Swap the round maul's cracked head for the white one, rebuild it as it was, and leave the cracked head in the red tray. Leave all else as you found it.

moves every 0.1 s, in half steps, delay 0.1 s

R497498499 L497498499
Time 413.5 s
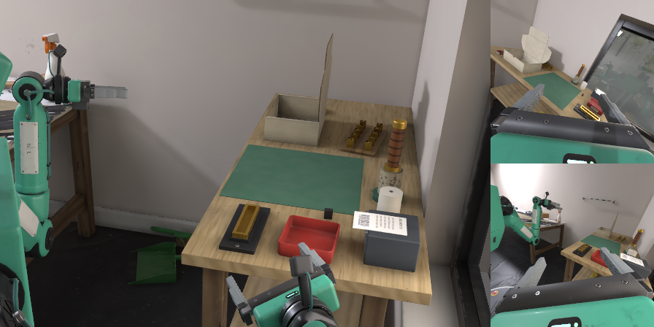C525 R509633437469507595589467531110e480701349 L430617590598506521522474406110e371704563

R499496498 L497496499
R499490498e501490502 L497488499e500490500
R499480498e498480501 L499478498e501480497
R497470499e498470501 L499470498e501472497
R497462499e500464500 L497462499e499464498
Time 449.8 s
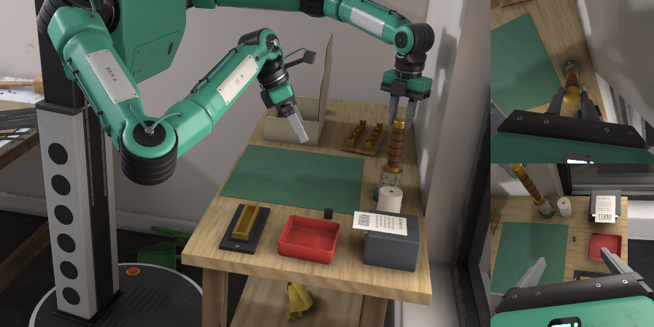C525 R535627564550587501502500400110e457612493 L600632592500600500584500446033e551567672

L498498501502386499500e499500490
L498498501500386500500
L498498501500386500500
L498498501500386500500e501498489
L498498501502384499500
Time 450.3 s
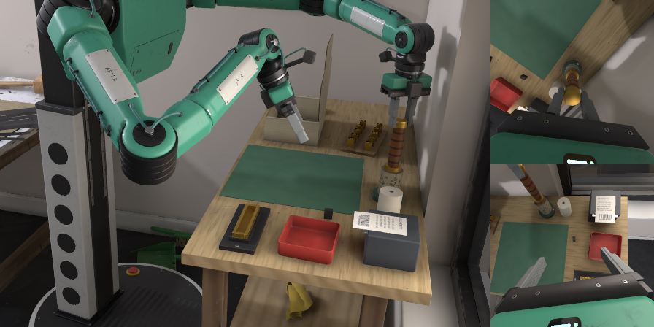C525 R535627564550587501502500400110e457611493 L600632592500600500589500546033e551566671

L498498501502386499500
Re502500499 L497498503500386500500e499498492
L497498503500384500500
L497498503500386500500
Re503500501 L498498501503386501500e498500488
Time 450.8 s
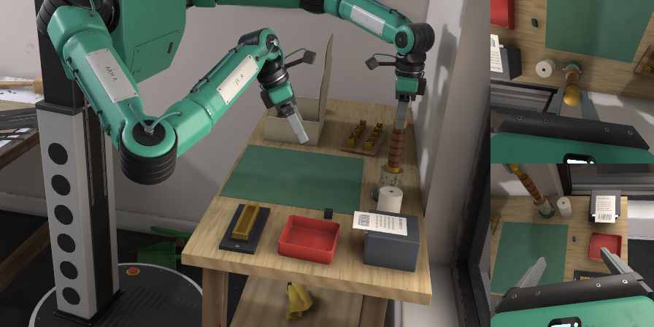C525 R535627564550587501502500400110e457611492 L600632592500600500504500600033e551565672

L499498503501386502500
L499498503503384501500e497498491
L497498503503384501500
Re500502500 L496498501503386501500e498496488
L496498501502386499500
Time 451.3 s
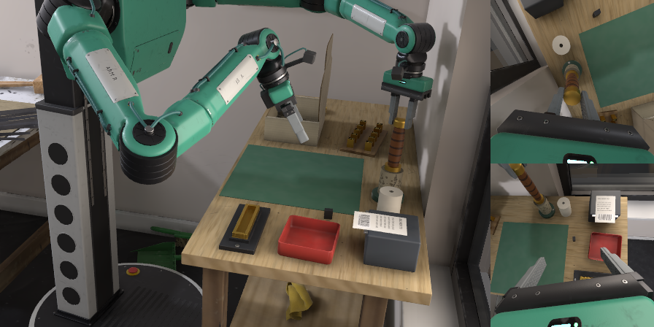C525 R535627564550587501502500400110e457611492 L600632591500600500415500553033e551563671

L496498501501390502507
L497498503501418502500e500498487
L497498503501450502510
L496498501500490500500
L498496501500526500500
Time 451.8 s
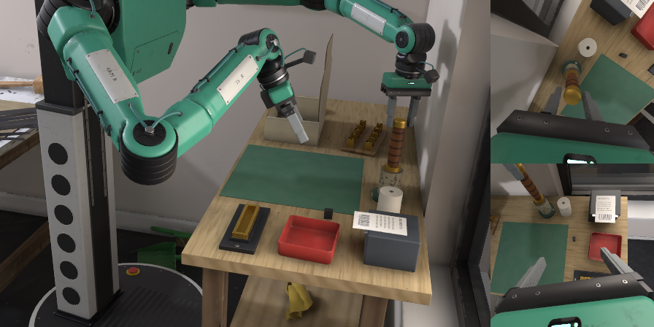C525 R535627564550587501502500400110e457611492 L600632592499600500401499484043e551562671

L499496503500566500500
L498498501500598500500
L498498501498612501500e499506490
L496498501498614501500
L499496503497614499500
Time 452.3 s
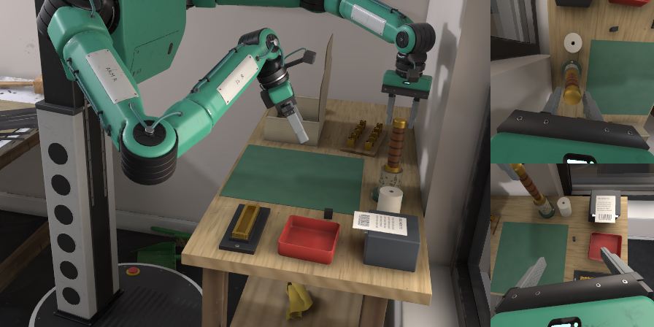C525 R535627564550587501502500400110e457612492 L600632592499600500417499555043e551564671

L497498503499614498500e501510496
L499500503500614500500
L498500501500614500500e498504488
L498500501500614500500
L498494501500614500500
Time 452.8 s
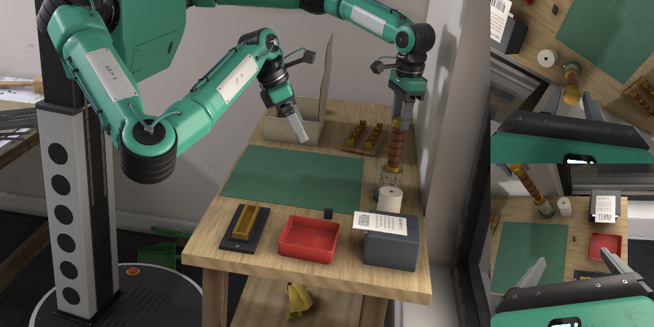C525 R535627564550587501502500400110e457611492 L600632592500600500506500600043e551565671

L496496501498614501500e499506492
L496498501498614501500
L498498501499614498500
L498498501499614498500e501508496
L499498503500614500500
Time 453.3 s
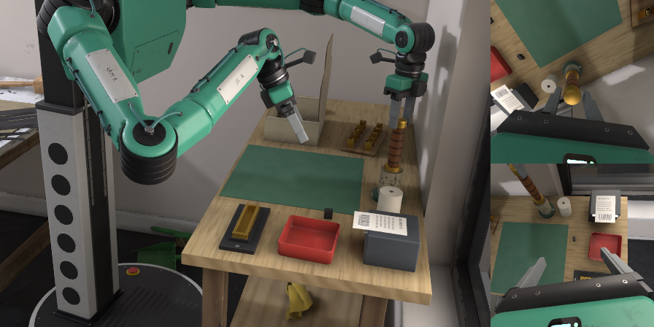C525 R535627564550587501502500400110e457611492 L600631591501600500590499545043e551566672

L499498503500614500500e501504491
L498500501498616501500
L496498501498616501500e500504494
L496498501500614500500
L498496501499608498500
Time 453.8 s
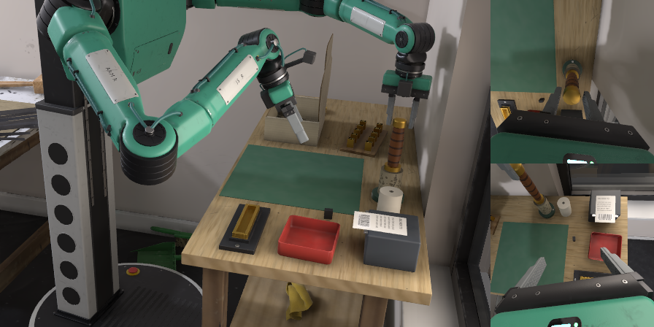C525 R535627564550587501502500400110e457611492 L600632592500600500583500444043e551567672

L498498501499584498500e500502494
L499498503500552500500
L498498501500524500500
L496498501500508500500
hold
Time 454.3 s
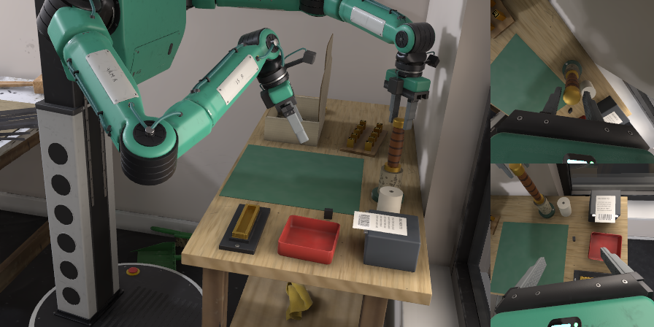C525 R535627564550587501502500400110e457611492 L600632591500600500542500409043e551567672

L499498503500500500481
hold
hold
hold
hold
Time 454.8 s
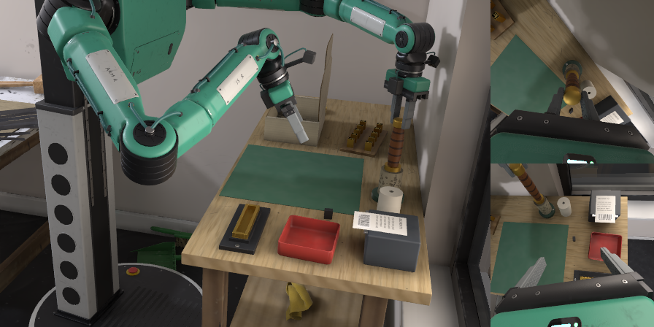C525 R535627564550587501502500400110e457611492 L600632592500600500542500409033e551567672

hold
L496498501500484500500
L496498501500464500500
L498498501500432500500
L498498501500402500500e499498492
L498498501500388500500
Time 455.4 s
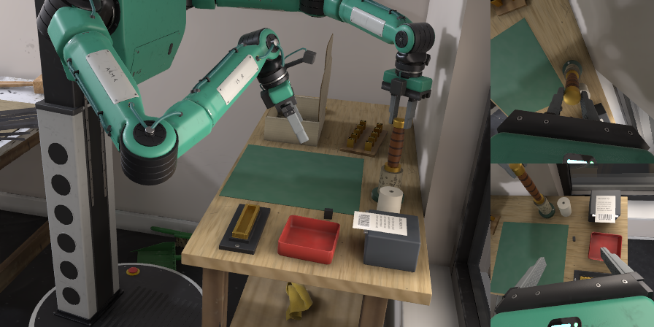C525 R535627564550587501502500400110e457611492 L600632592500600500578500438033e551567672

L498498501500386500500
L498498501500386500500e500500494
L498498501502386499500
L498498501502386499500
L498498501500384500500e499498492
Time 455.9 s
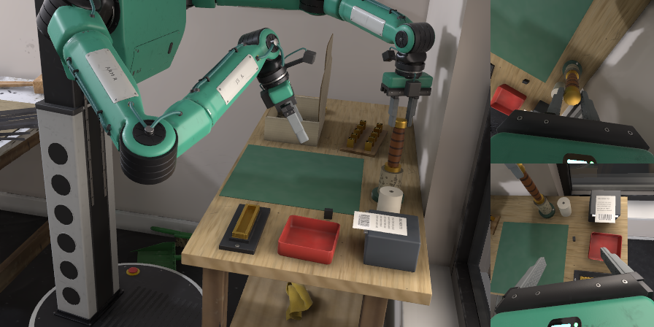C525 R535627564550587501502500400110e457611492 L600631591500600501593500536033e551566671

L497498503500384500500
L497498503500386500500
Re502502499 L498498501502386499500e499500490
L498498501502386499500
L498498501500386500500e499496490
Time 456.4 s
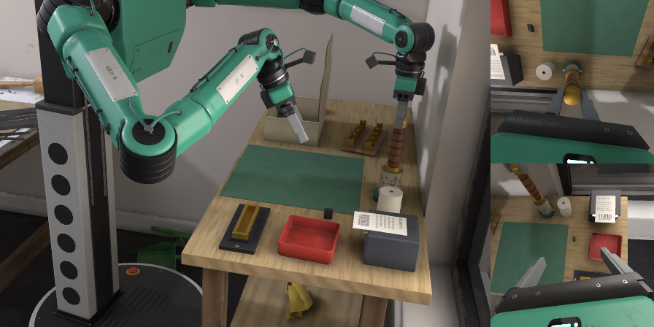C525 R535627564550587501502500400110e457611492 L600631591500600500515499599033e551565671

L499498503500386500500
L499498503501384502500
L497498503503384501500e498496488
L496498501502386499500
L496498501502386499500
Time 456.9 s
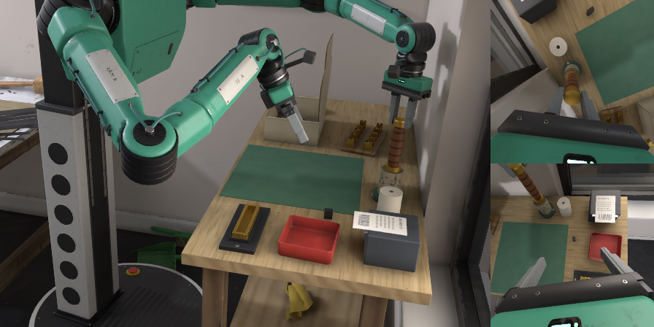C525 R535627564550587501502500400110e457611492 L600631591500600500422500562033e551563671

L499498503501386502500
L499498503501392502507e497498492
L497498503501416502500
L496498501502448499510
L496498501500490500500
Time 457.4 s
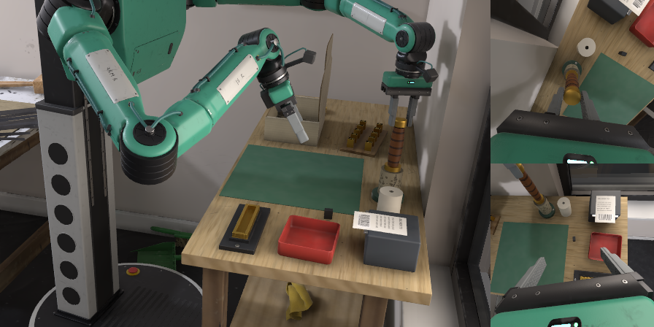C525 R535627564550587501502500400110e457611492 L600631592500600500401500485043e551563671

L498496501500526500500
L499498503500568500500
L496498501500598500500e499504490
L496498501500612500500
L498496501500614500500
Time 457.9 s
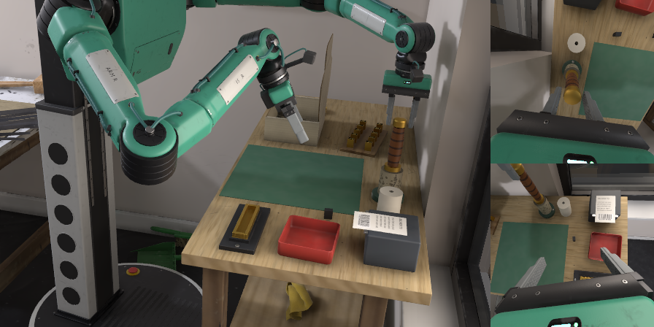C525 R535627564550587501502500400110e457611492 L600631592500600500411500546043e551563671

L499498503498614501500e500512494
L499500503498614501500
L496500501500614500500e499506490
L496498501500614500500
L498494501500614500500e499502490
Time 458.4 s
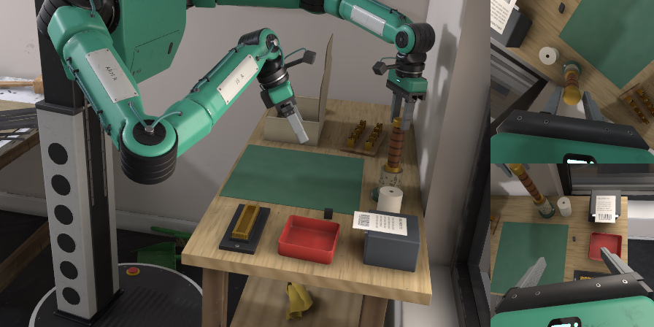C525 R535627564550587501502500400110e457611492 L600631592500600501496499600043e551565671

L499498503500614500500
L498498501497616499500
L498500501498616501500e501508496
L499498503500614500500
L498498501500614500500
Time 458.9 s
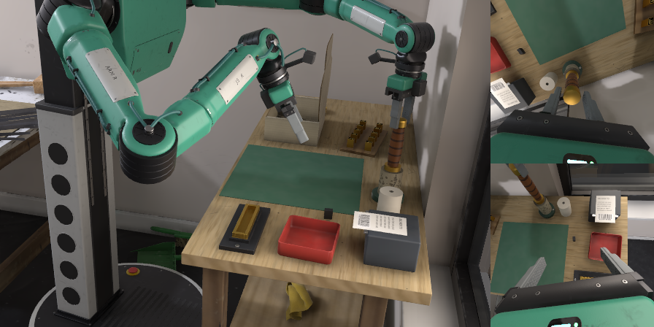C525 R535627564550587501502500400110e457611492 L600631592500600500584500554043e551566671

L496498501500614500500e500506494
L496498501498614501500
L498496501497614499500e502502493
L499498503499614498500
L499498503499614498500
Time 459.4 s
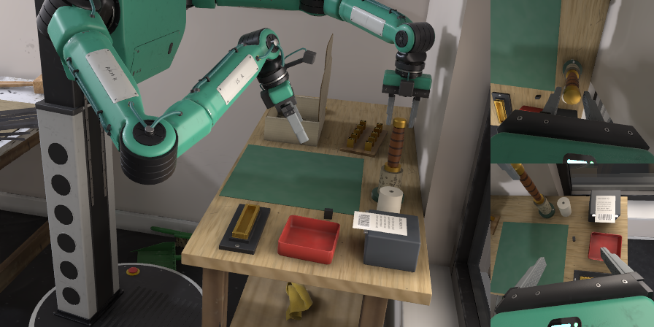C525 R535627564550587501502500400110e457611492 L600631592501600500588499453043e551566672

L496498501500608500500e501506489
L496498501500584500500
L498498501500552500500
L499500503500524500500
L498498501
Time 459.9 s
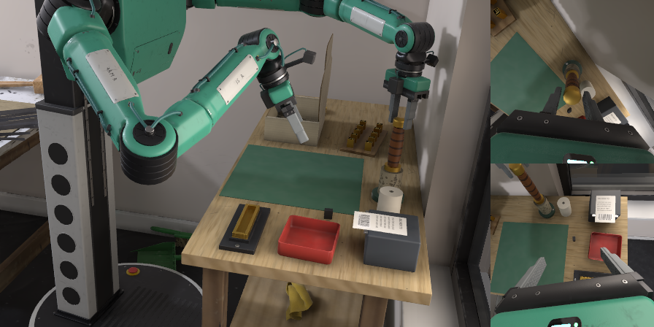C525 R535627564550587501502500400110e457611492 L600631592500600500543500410043e551567672

hold
L496496501500500500481
hold
hold
L498498501
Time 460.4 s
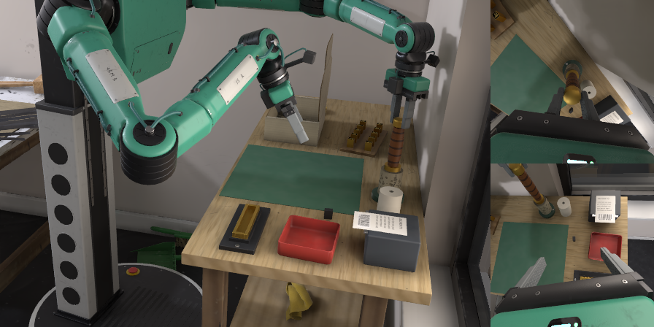C525 R535627564550587501502500400110e457611492 L600631592500600500542500409032e551567672

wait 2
L498498501500484500500
L498498501500464500500
L498498501500432500500e498496494
L499498503500404500500
L499498503500390500500
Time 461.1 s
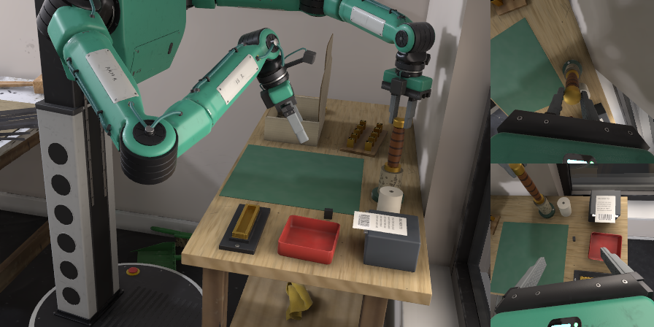C525 R535627564550587501502500400110e457611492 L600631592500600500578500438032e551566672

L498498501502386499500e499500492
L498498501502384499500
L499498503502386499500
Re499500498 L497498503500386500500e499498492
L497498503500384500500
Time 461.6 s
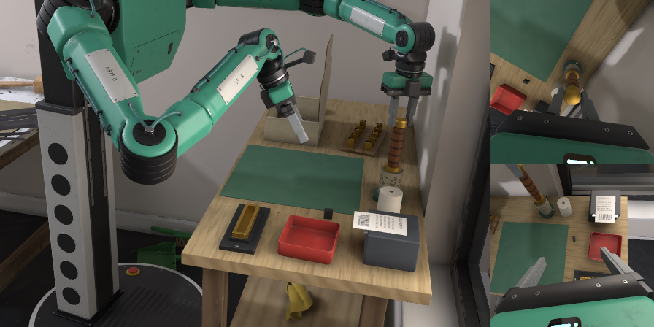C525 R535627564550587501502500400110e457611492 L600631592500600500593500537032e551566672

L498498501502386499500
L498498501502386499500e498500488
Re499506504 L498498501502386499500
L497498503500386500500
L497498503500384500500e499498492
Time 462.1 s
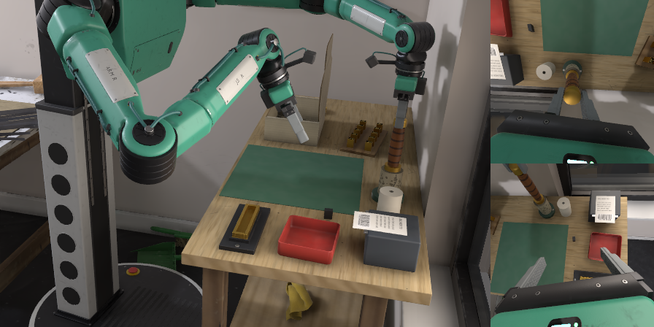C525 R535627564550587501502500400110e457612493 L600631591500600500515500599032e551565672

L499498503503384501500
L498498501503386501500
L496498501503386501500e498498488
L497498503502386499500
L497498503503386501500e497496491
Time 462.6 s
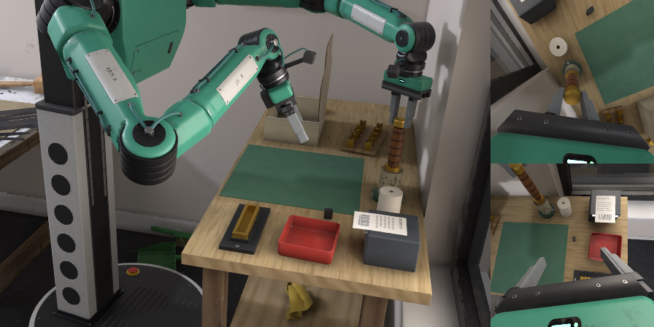C525 R535627564550587501502500400110e456611493 L600631591500600500422500562032e551564671

L497498503501386502500
L496498501501390502508
L496498501501416502500e500500487
L498498501501450502510
L498498501500490500500
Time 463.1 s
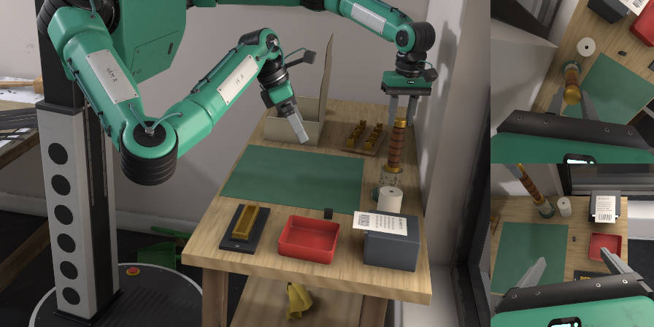C525 R535627564550587501502500400110e457612493 L600631592499600500401499485043e551563671

L498498501500526500500
L497498503500566500500
L497498503500598500500e498506494
L496498501497612499500
L498496501497614499500e500506494
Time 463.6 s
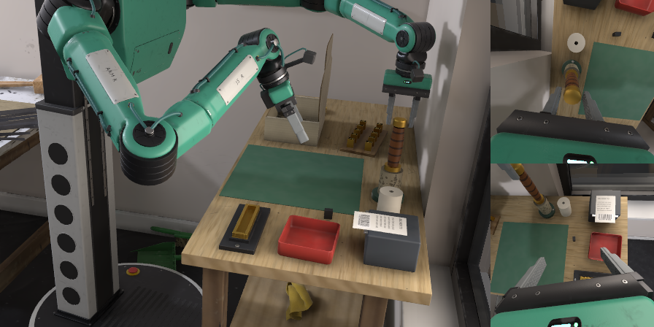C525 R535627564550587501502500400110e457611493 L600631591500600500412500547043e551563671

L499498503500614500500
L498498501500614500500e499508490
L498500501500614500500
Re502500499 L498498501500614500500e499506492
L498498501498616501500
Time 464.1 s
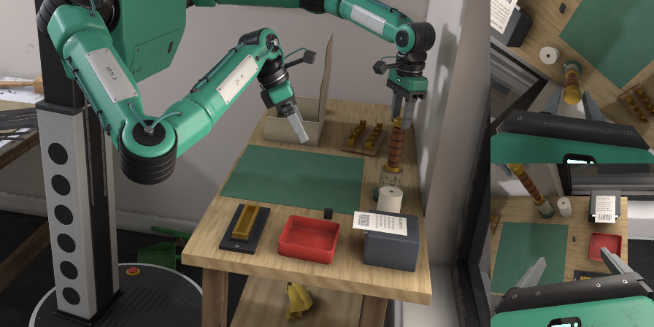C525 R535627564550587501502500400110e456611493 L600631592500600501496499600043e551565671

L498496501498614501500e499506492
L499498503500614500500
L497498503499614498500e501504491
L496498501498614501500
L498496501498614501500
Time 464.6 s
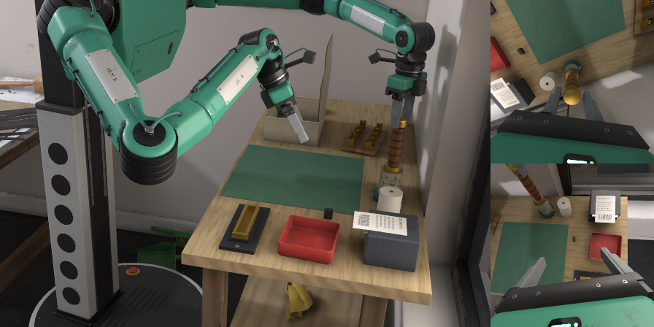C525 R535627564550587501502500400110e457611493 L600631592500600500584500554043e551566672

L498498501500614500500e499506492
L499500503499614498500
L496498501499614498500e501502496
L496498501500614500500
L498496501500614500500
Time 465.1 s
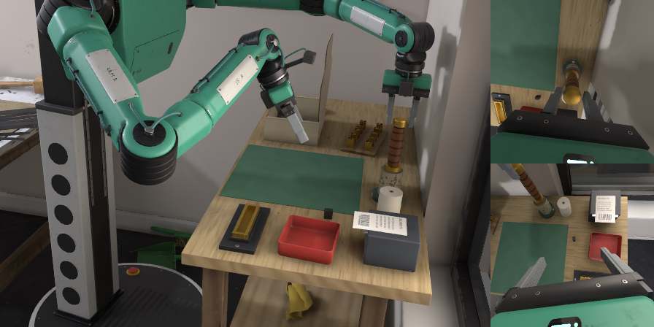C525 R535627564550587501502500400110e457611492 L600631591500600500589500454043e551566672

L498500501498610501500e500504494
L499500503498584501500
L499496503499554498500
L496496501499526498500
L496498501
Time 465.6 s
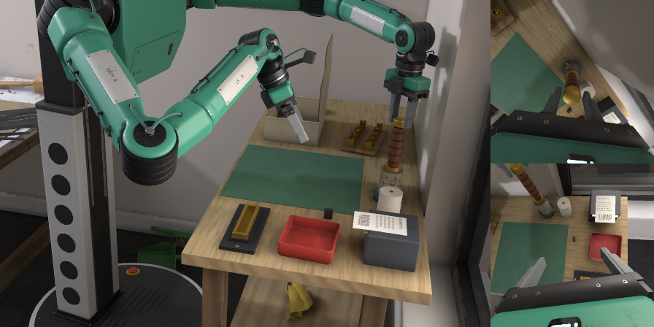C525 R535627564550587501502500400110e457611492 L600631591501600500542499409043e551567672

hold
L499498503500498500481
hold
hold
L498498501500500500500
hold
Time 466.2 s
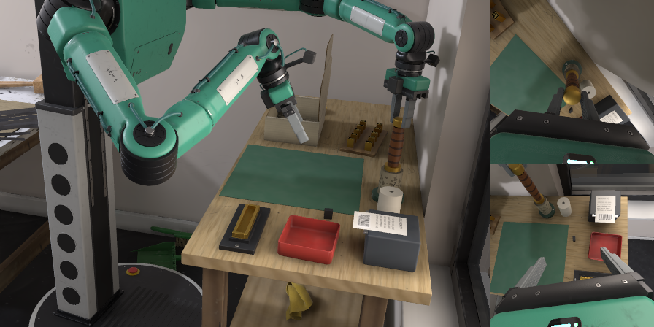C525 R535627564550587501502500400110e457611493 L600631592500600500542499409033e551567672

hold
L496498501500484500500
L496498501500464500500
L498498501500432500500
L498498501500404500500e499496492
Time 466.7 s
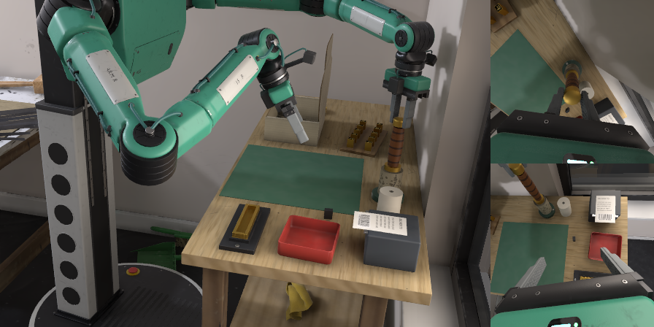C525 R535627564550587501502500400110e457611493 L600631592501600500558499419033e551567672

L498498501500388500500
R498498501 L498498501500386500500
L498498501501386502500e501502489
L498498501501386502500
L496498501500384500500
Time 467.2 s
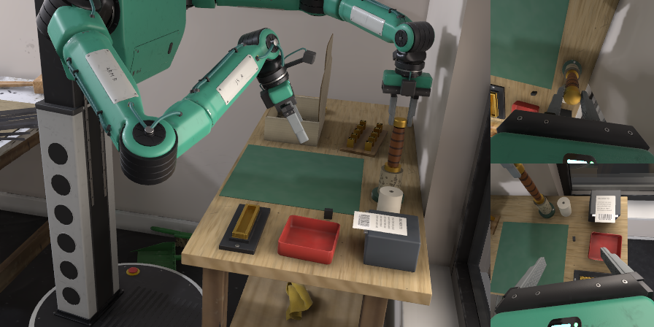C525 R535627564550587501502500400110e457611492 L600631592500600500600500506033e551566672

Re500502500 L496498501500386500500e499498490
L499498503501386502500
L498498501501386502500
Re501502502 L496498501500386500500e499498490
L496498501500384500500
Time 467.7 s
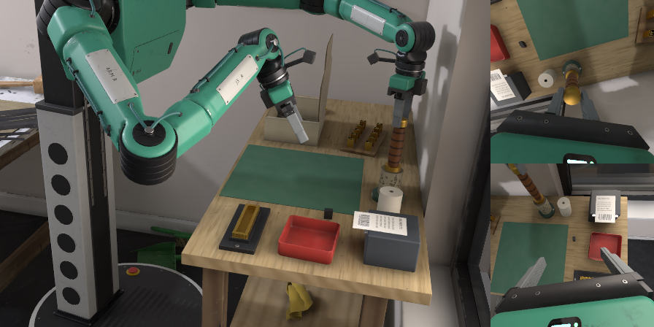C525 R535627564550587501502500400110e457611493 L600631592500600500554500584033e551566671

L499498503500384500500
L498498501501386502500e498500488
L498498501501386502500
L498498501502386499500
L497498503502386499500e498498494
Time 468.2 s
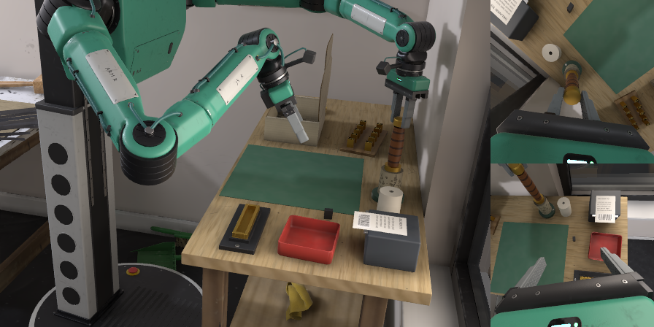C525 R535627564550587501502500400110e457612493 L600631591499600500444500583033e551564671

L497496503500386500500
L498496501500386500500e499492490
L498494501500390500500
L498494501502416499500
L499492503500448500500
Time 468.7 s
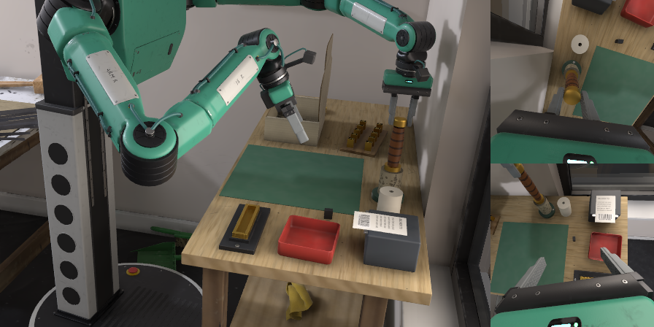C525 R535627564550587501502500400110e457612493 L600631591499600500400499497033e551562671

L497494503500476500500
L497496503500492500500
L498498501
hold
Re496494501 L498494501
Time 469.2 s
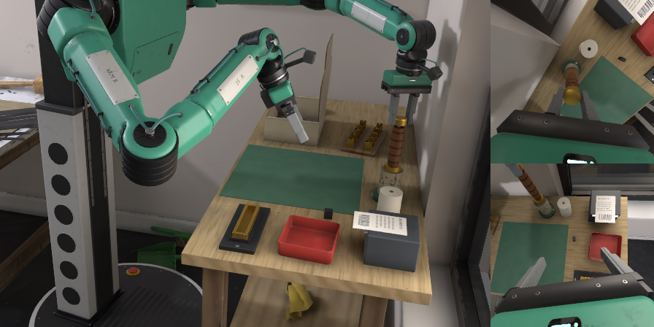C525 R535627564550587501502500400110e457612493 L600630592499600500402499481033e551562671

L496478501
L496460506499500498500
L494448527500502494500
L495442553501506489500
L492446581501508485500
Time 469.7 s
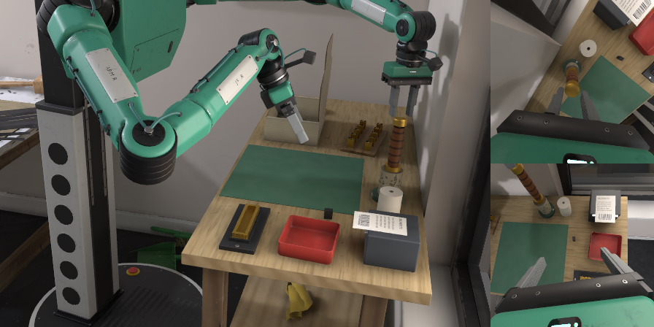C525 R535627564550587501502500400110e456611493 L599622595503600500402503482034e551556679

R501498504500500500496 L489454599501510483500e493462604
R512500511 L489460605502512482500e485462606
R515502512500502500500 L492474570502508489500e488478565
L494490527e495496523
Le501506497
